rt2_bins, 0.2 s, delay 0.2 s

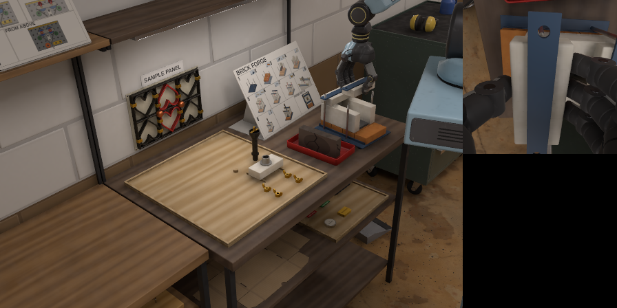R 449 -560 224, 0 1 -100, 91 -41 0, 50, tips 0 -38 175, 30 35 178, 0 35 178, -30 36 178. Base. Camera 59 1307 1052, 38 -77 -51, -91 -42 -5

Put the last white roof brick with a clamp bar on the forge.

0 128 127 116 128 128 128 196 128 128 128 128 128 128 128 128 128 128 128 128 128 128 128
